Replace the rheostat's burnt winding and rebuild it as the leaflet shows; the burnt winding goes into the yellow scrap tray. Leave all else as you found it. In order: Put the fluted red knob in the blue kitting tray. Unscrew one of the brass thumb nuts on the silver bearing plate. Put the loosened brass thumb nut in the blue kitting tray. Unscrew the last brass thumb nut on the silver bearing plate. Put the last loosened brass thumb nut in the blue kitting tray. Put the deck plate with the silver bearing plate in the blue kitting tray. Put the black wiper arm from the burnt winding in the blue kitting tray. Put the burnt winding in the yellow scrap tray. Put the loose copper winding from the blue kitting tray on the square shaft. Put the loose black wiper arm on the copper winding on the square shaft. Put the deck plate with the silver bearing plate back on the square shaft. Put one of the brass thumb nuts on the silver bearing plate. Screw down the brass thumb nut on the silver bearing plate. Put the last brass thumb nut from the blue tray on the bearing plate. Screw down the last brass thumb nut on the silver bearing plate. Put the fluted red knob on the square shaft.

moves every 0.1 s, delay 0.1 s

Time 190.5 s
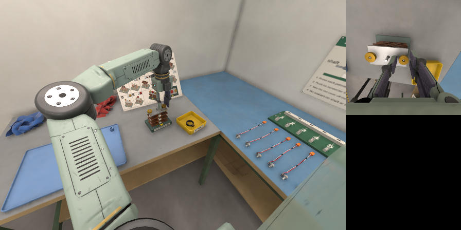C541 R486600388500600500574500568031e437546313

R500501500500436500500e500499499
R500500500500439500500e500502501
R501500500500445500500
R500500500500456500478
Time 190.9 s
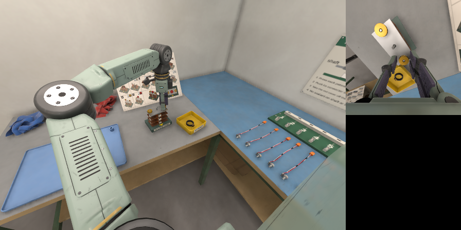C541 R486600388500600500484500599031e437547313

R500500500500489500500
R500499500500525500500
R500500500500548500500
R501500499500559500500e496514504
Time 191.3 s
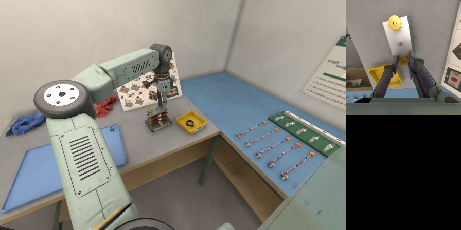C541 R486600388500600500474500597023e437546313

R500500499500562500500
R500500499500564500500
R500500499499564500500
R500500499499563500500
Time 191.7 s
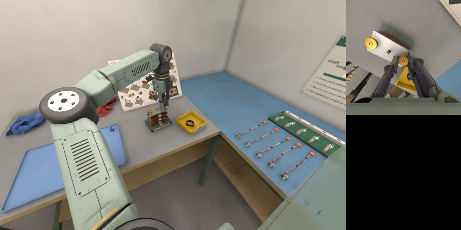C541 R486600389500600501557500582022e436552314

R500500499499564500500
R500500499500564500500
R499500499500563501500
R499500499500563501500
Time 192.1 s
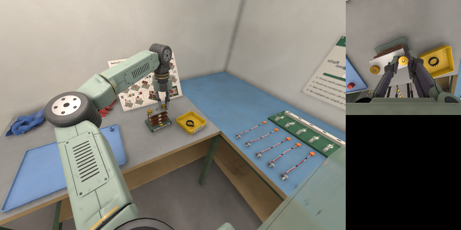C541 R486600389500600501600499507022e436555315

R499500500499562501500
R499500500500564501500
R499500500500564501500e501498500
R499500500500563501500
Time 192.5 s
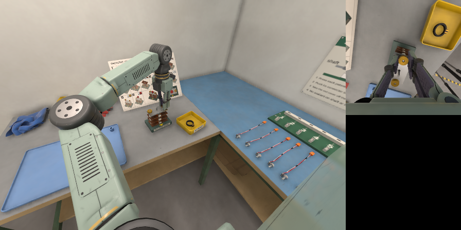C541 R487600389501600500568500427022e436558317

R499500500500563501500
R499500500500563501500
R499500500500562500500e500499500
R499500501500563500500e500492497
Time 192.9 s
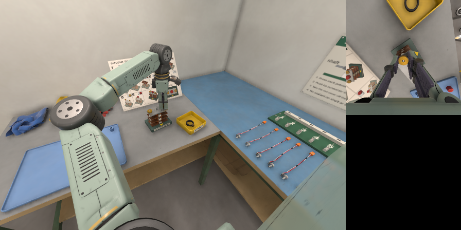C541 R487600389500600500485500401022e436559317

R499500501500563500500
R500500501501563500500
R500500501501563500500
R500500501501563500500
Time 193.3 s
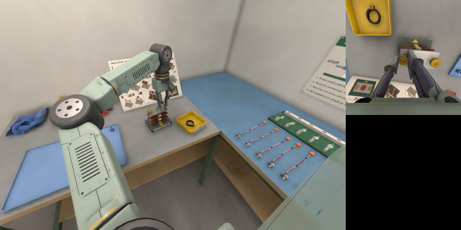C541 R487600388500600499414500450022e436558317

R500500501501556500500
R500500501500546500500
R501500501500529500500
R501500501501511500500
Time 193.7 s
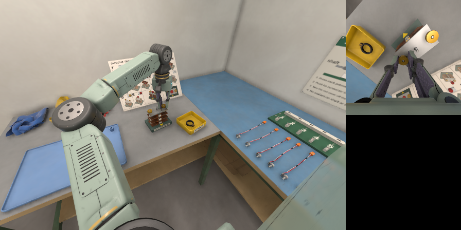C541 R487600388500600499404500527022e436560317

hold
hold
R501500501500475500515
R501500501500451500509e501483495
